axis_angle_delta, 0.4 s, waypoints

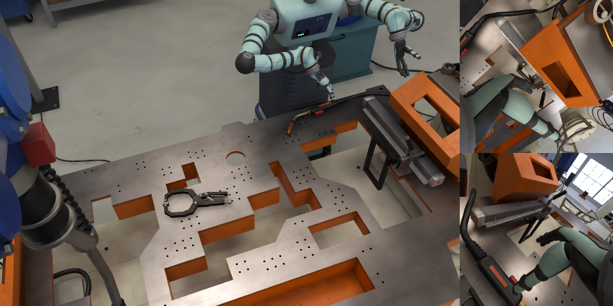R 429 -44 154, -7 24 -97, 96 28 0, 81, tips 12 -10 103, 18 88 105, 3 90 105. L 676 178 403, 95 15 -26, 25 9 97, 81, tips 13 10 103, 18 -89 104, 3 -89 105. Base. Camera 1758 -837 1435, -65 15 -75, 29 95 -6

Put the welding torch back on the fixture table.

right position: 0.0 0.1 -0.1; rotation: -0.14 0.59 -0.79 0.1; gripper: 8.0; thumb: 0.0 0.0 0.0; index: 0.0 0.2 0.0; middle: 0.0 0.0 0.0
left position: 0.0 0.0 0.0; thumb: 0.0 0.0 0.0; index: 0.0 0.0 0.0; middle: 0.0 0.0 0.0
base: 0.0 0.0 0.0
